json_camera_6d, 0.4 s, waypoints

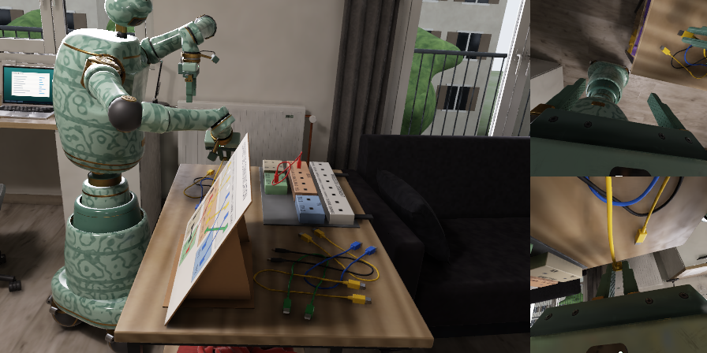R -136 -68 1572, 0 48 88, -100 -7 3, 14. L -267 -292 1668, -6 93 36, 3 36 -93, 110. Base. Camera 582, 6 -93 -36
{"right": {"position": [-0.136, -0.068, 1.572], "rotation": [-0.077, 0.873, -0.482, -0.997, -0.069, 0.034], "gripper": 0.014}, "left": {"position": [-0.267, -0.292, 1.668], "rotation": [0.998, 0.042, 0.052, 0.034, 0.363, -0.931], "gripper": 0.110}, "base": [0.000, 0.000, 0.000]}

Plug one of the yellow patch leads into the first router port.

{"right": {"position": [-0.114, -0.097, 1.557], "rotation": [0.133, 0.771, -0.623, -0.982, 0.016, -0.189], "gripper": 0.000}, "left": {"position": [-0.267, -0.293, 1.668], "rotation": [0.998, 0.041, 0.052, 0.034, 0.362, -0.932], "gripper": 0.110}, "base": [0.000, 0.000, 0.000]}
